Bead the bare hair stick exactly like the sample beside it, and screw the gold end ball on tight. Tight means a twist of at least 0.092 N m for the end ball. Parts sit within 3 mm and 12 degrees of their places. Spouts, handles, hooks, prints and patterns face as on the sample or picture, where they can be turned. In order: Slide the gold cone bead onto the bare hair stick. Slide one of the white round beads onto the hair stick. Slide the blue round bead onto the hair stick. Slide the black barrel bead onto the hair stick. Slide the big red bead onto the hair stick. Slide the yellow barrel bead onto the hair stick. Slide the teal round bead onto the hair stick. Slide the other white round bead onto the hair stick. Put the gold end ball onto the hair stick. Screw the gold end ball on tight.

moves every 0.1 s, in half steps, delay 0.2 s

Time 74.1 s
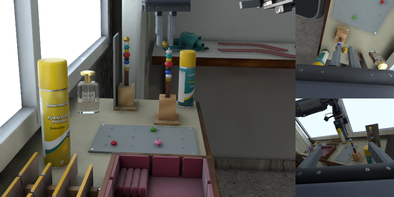C517 R577516546416507447451528582110e635440547 L513541504500600500404500472016e566475446

L507502520500490500500
hold
L502498498
hold
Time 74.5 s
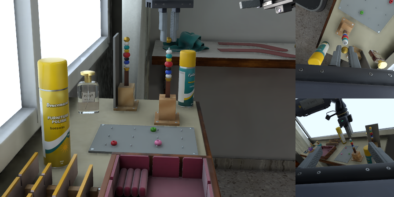C517 R577516546416507447451528582110e635440547 L515541510500600500407500464016e567477451

hold
L504500494
L505504488
L505506488
L505506490
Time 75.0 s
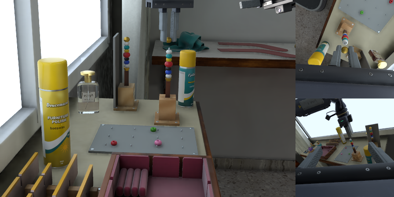C517 R577516546416507447451528582110e635440547 L515541509500600500407500464016e567476450

L504508496
L504512498
L502514498
L502510498500508500500
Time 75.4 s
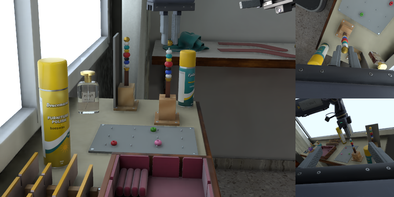C517 R577516546416507447451528582110e635440547 L515543508500600500407500464016e567476449

L502506498500544500500
L502502498500582500500
L502502498500602500500
L502502498500606500500
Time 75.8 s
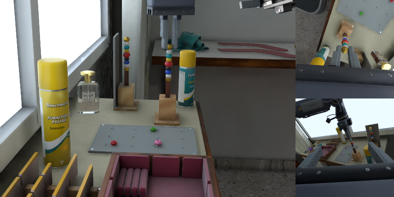C517 R577516546416507447451528582110e635440547 L516545508500600500403500476016e566477448

L502500498500608500500
L502500498500608500500
L502500498500608500500
L502500498500610500500
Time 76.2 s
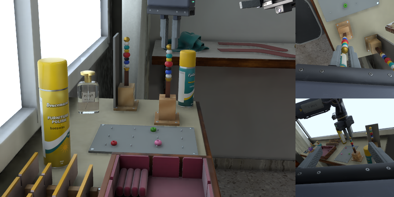C517 R577516546416507447451528582110e635440547 L516545508500600500418500558016e563479446

L502500498500610498500
L502500498500610498500e494510496
L502500498500606500500
L502500498500606500500
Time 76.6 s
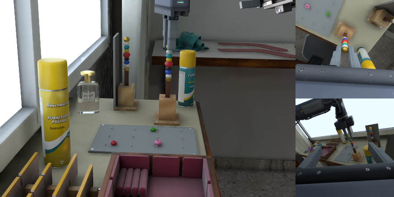C517 R577516546416507447451528582110e635440547 L515545508500600500475500597016e561481445

L502500498500606500500
L502500498500610498500
L502500498500610498500
L502500498500608500500
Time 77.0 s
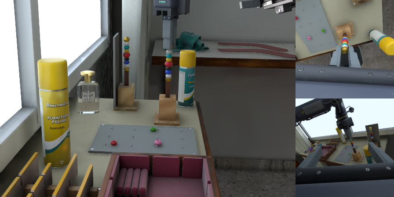C517 R577516546416507447451528582110e635440547 L515545508500600500558501581016e560484443

L504500498502610500500
L502500498502608500500
L502500500500606500500
L502500500500608500500
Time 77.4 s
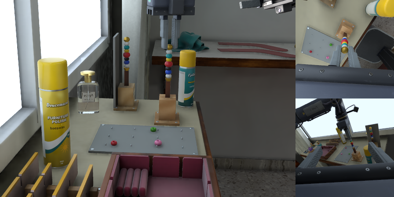C517 R577516546416507447451528582110e635440547 L515545508500600500599500515016e558486442

L502500500500608498500
L502500498500608498500
L502500498500606500500
L504500498500608500500
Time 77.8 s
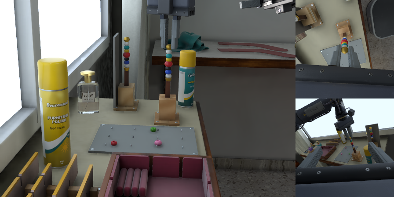C517 R577516546416507447451528582110e635440547 L515545508500600500581500441016e557489442

L502500498500608500500
L502500498500608500500
L502500498500608500500
L502500498500608500500
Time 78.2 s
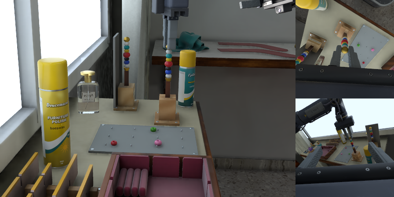C517 R577516546416507447451528582110e635440547 L515545508500600500516500401016e556491441

L502500498500608500500
L502500498500602500500
L502500500500566500500
hold
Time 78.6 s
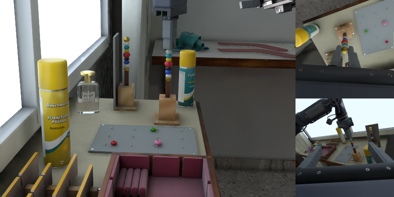C517 R577516546416507447451528582110e635440547 L515545508500600500442500419016e555493440

hold
hold
L502500498500500500514
hold
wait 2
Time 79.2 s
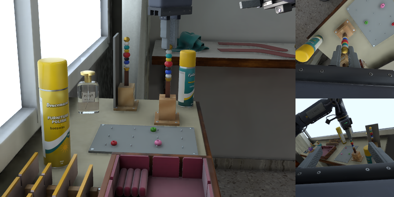C517 R577516546416507447451528582110e635440547 L515545508500600500427500432016e555493441

hold
hold
L502498500500476500500
L502498500500432502500e506488504
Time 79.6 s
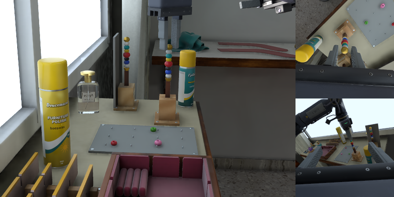C517 R577516546416507447451528582110e635440547 L515545508500600500427500432030e555493441

L502498498500400502500
L504496496500390500500
L502498498500386500500
L502498498500388500500
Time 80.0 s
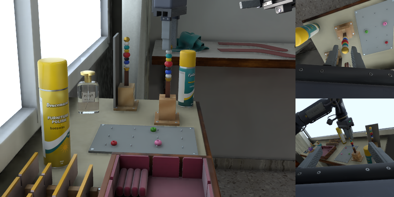C517 R577516546416507447451528582110e635441546 L516545508500600500480500402030e556491441

L502498498500388500500
L502498498502386502500
L502498498500386502500
L502498498500388500500
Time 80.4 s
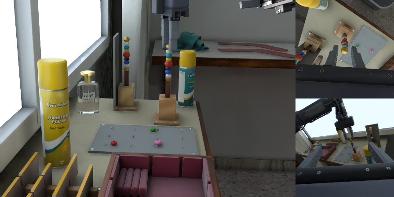C517 R577516546416507447451528582110e635441546 L515545508500600500549499413030e556490442

L502498500500390500500
L502498498500386500500
L502498498500386500500
L502498498500386502500
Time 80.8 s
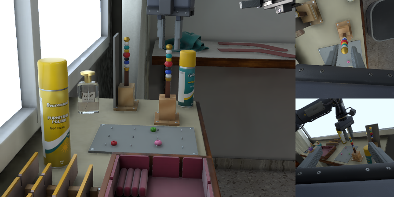C517 R577516546416507447451528582110e635441546 L516545508500600500597500475030e557488442

L502498498500388502500
L502498498500388500500e510484505
L502498498500386500500
L502498498500388502500
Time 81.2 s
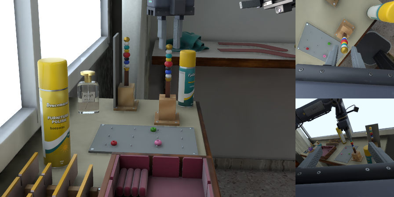C517 R577516546416507447451528582110e635440546 L515545508500600500579500562030e559485443

L502500498500390502500
L502498498500388500500
L502498498500390500500
L502498498500386500500
